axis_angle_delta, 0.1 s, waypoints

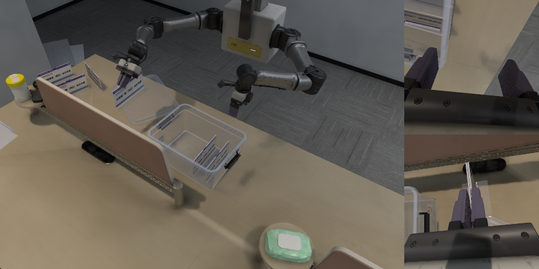R 782 -290 1056, 76 -2 -64, -2 -100 0, 5. L 579 209 992, 6 -7 -100, -100 1 -7, 94. Base. Camera 1602 628 1940, -60 -36 -72, -52 86 1

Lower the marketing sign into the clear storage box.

right position: 0.0 0.1 0.0; rotation: 0.45 0.23 -0.87 0.2; gripper: 0.0
left position: 0.1 0.2 0.1
base: 0.7 11.3 -1.3
